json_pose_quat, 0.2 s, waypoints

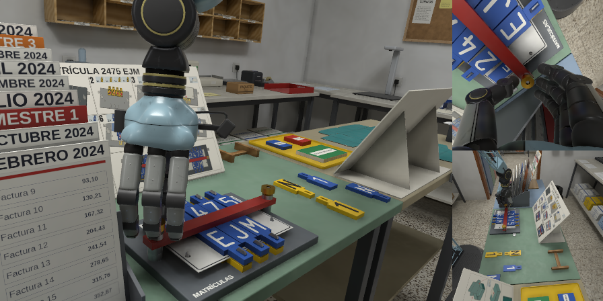R 546 348 83, -12 6 -99, -88 46 13, 33, tips 0 -29 176, 30 27 178, 0 27 178, -30 26 178. Base. Camera 97 511 335, 82 -49 -29, -49 -87 9
{"arm": {"position": [0.546, 0.348, 0.083], "rotation": [0.034, 0.517, -0.853, -0.057], "gripper": 0.033, "thumb": [0.000, -0.029, 0.176], "index": [0.030, 0.027, 0.178], "middle": [0.000, 0.027, 0.178], "ring": [-0.030, 0.026, 0.178]}, "base": [0.000, 0.000, 0.000]}

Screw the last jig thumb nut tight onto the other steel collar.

{"arm": {"position": [0.546, 0.350, 0.083], "rotation": [0.042, 0.690, -0.721, -0.052], "gripper": 0.030, "thumb": [0.000, -0.027, 0.176], "index": [0.030, 0.024, 0.178], "middle": [0.000, 0.024, 0.178], "ring": [-0.030, 0.023, 0.178]}}
